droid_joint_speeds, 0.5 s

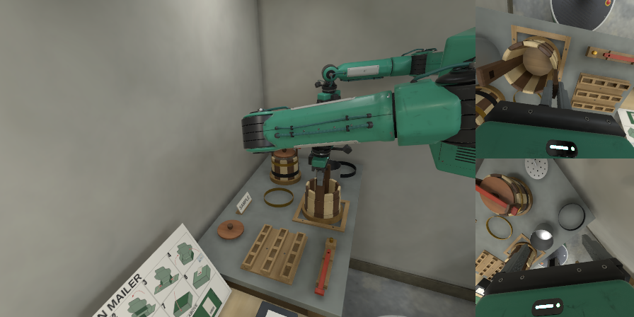R joints 78 49 -81 85 -99 89 -132, 662 -348 341, 0 -1 -100, -22 -97 1, 110. L joints 79 19 -108 102 -106 71 -72, 486 10 201, 0 -1 -100, -34 94 -1, 10. Torso joints 917. Base. Camera 26 809 770, 69 -58 -44, -68 -72 -11

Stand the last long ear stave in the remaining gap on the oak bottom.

[0.00, 0.00, 0.00, 0.00, 0.00, 0.00, 0.00, 0.00, -0.01, 0.00, -0.01, -0.01, -0.01, -0.01, 0.00, 0.69, 0.000, 0.000, 0.000, 0.000]
